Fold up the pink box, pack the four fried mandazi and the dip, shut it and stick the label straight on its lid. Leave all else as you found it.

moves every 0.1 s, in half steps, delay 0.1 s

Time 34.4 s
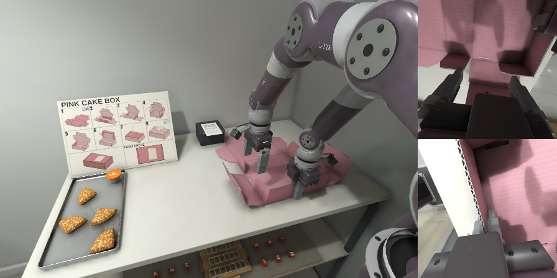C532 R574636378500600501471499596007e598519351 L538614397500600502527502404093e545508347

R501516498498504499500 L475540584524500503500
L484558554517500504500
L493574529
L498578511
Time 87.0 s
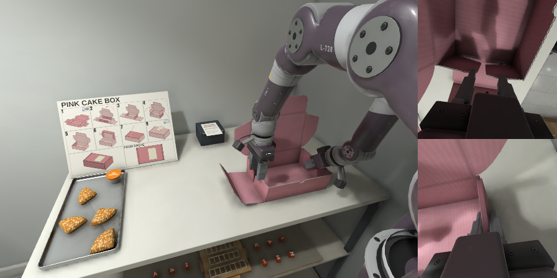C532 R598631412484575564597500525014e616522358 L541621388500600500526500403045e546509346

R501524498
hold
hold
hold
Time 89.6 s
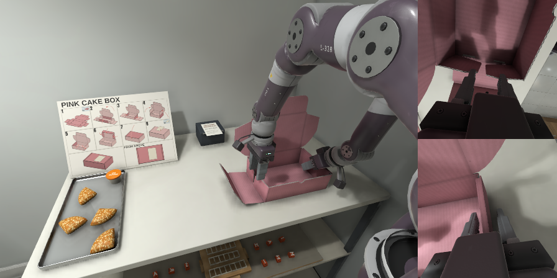C532 R598632412484576563597501524038e616522358 L541621388500600500526500403045e546509346

R500524500507500500500
R498524499510492492500
R496524500512482484500
R496526500512480484500
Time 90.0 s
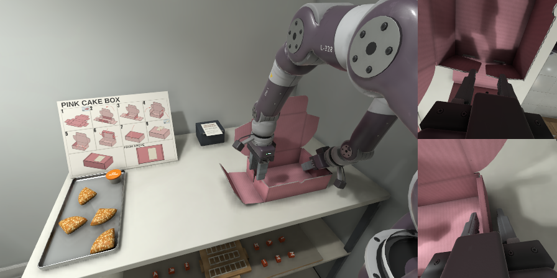C532 R598632412484577562596498527038e616522358 L541621388500600500526500403045e546509346

R496526500511482486500
R498526499511488490500
R500526500510494495500
R500526500
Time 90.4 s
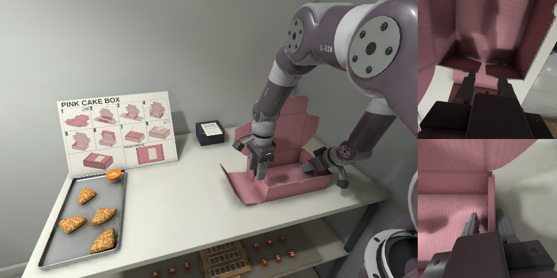C532 R597633412484577562591487539038e615522358 L541621388500600500526500403045e546509346

hold
hold
hold
hold
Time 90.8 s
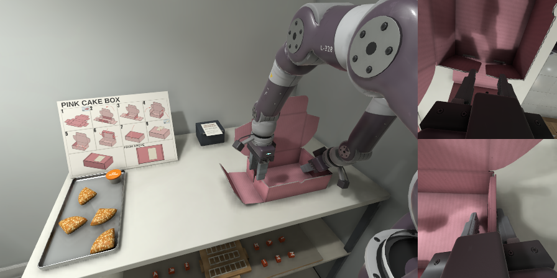C532 R597633412484577562590485541038e615522358 L541621388500600500526500403045e546509346

hold
R504510500507512512500
R508496503503524521500
R508486503503524521500
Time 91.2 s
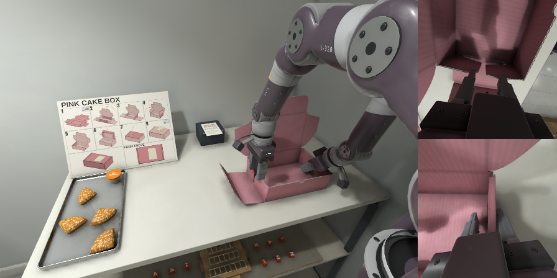C532 R597632412484577562592488538038e615522358 L541621388500600500526500403045e546509346

R505480503505520518500
R504486500502512511500
hold
hold
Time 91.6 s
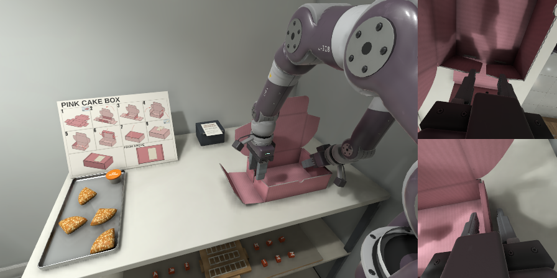C532 R598629413484575564597500524038e616520358 L541622389500600500526500403045e546508346

hold
hold
R499498497
R499498497502500501483 L500476500500498500504
R501500498 L498434503500496500500
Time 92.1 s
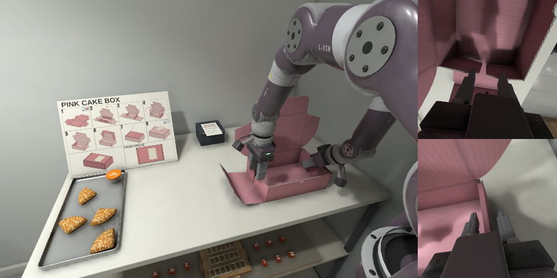C532 R598629413484575565597500524038e616520357 L541622388500600500526500403046e546508346

R502500497500500500485 L491420499502476501509
R502500497 L481444488504440500500
L475468484506416499506
L473478483506406499500
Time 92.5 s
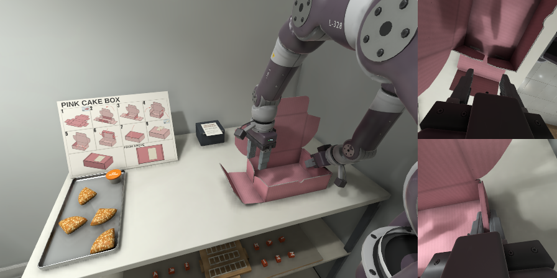C532 R598629412483574565597500524013e616520357 L539609388500600502547502412055e545497342

R501502498 L473480483507400497506
R501504498 L471480482507400497500
R501506498 L471482482507400497504
L470488483508402495500
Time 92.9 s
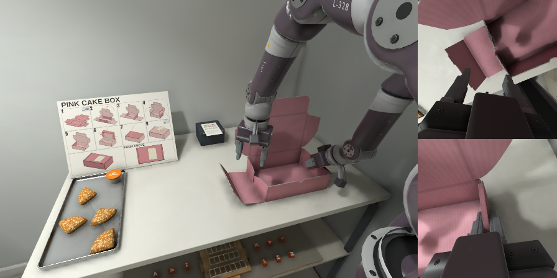C532 R598630413483574565597500524013e616520358 L532604384499600506595503468067e542492338

L467496484509402494504
L463504484508400491500
L460508484508402491503
L460508484510402492500
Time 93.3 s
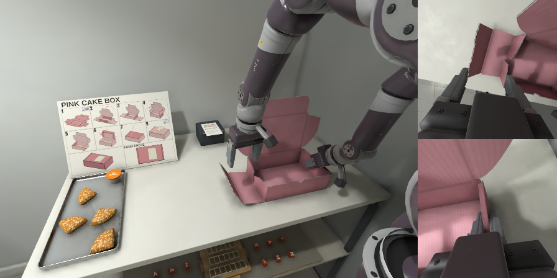C532 R598630413483574565597500524013e616520358 L525603381497599511591498542075e537489335

L460508484510400492503
L460508484511400490500
L462508485512402489503
L460510484512402489500
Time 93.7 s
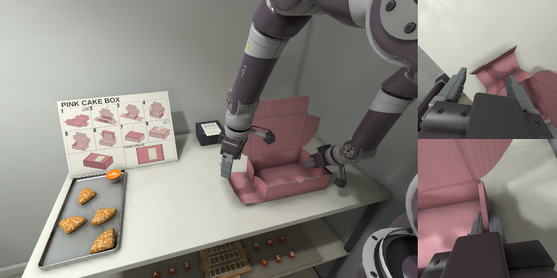C532 R598630413483574565597500524013e616520358 L516605378494599515536488592081e532490333

L470506488510424492500
L488502492505466496500
hold
L501498498500500500500
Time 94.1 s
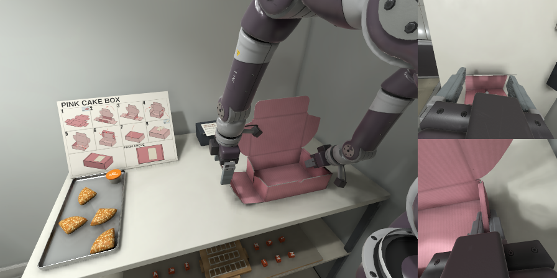C532 R598630413484574565597500524013e616520358 L509607375492598519483480597084e529490331

hold
hold
L512502510493542503503
L525504521487584506505
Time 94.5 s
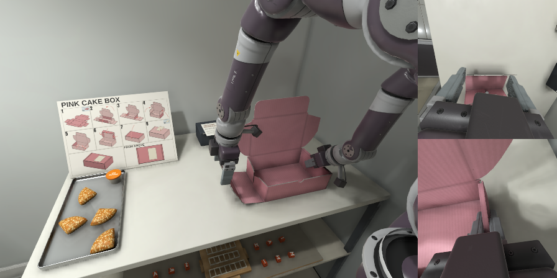C532 R598630413484574565597500524013e616520358 L509607375492598519483480597084e529490331

L530504524485598505500
L530504524487598501503
L528502523488598500500
L527502522491596499500
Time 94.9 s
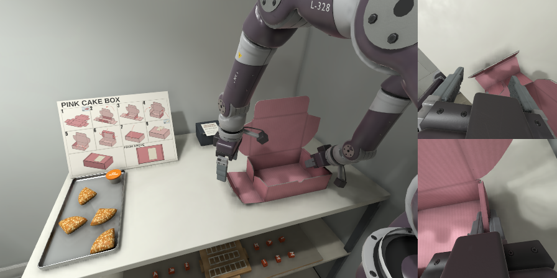C532 R598630413483574565597500524013e616520358 L515608380499599511550491586092e530494335

L528504523493598496500
L527512522494590494500
L522546514498554496500
L517576506500518500500
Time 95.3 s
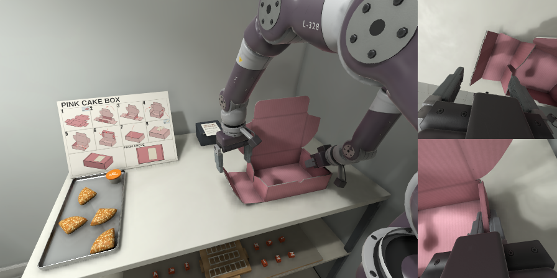C532 R598630413483574565597500524013e616520357 L521610385507600502594492532092e532500339

L518556502
L522520502
L530498505
L533492507
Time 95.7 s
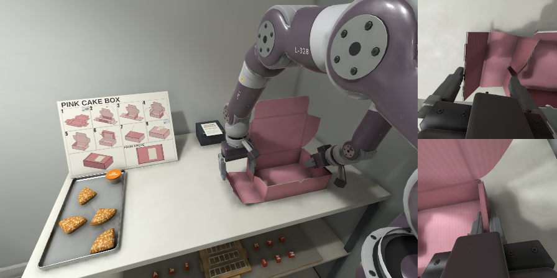C532 R598630412484574565597500524013e616520357 L525621387507600501597492524092e533509343

L535498508
L531508508500500500468
L506522502499500502500
L482530495500500504460
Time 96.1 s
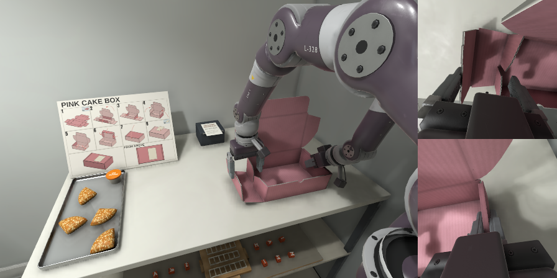C532 R598630413483574565597500524013e616520358 L532621388507600501597493524091e538509344

L468530491500500507465
L466526490498500506460
L472516492498500506475
L481506493498500506500
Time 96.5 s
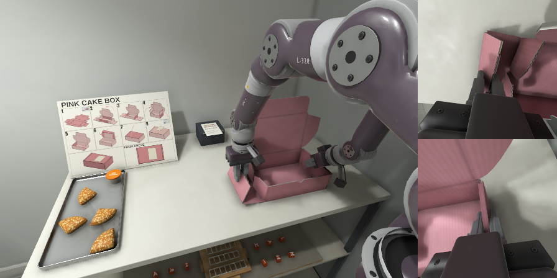C532 R598630413484574565597500524013e616520358 L526627387503600500597497524014e535514345

L495502497
hold
hold
hold
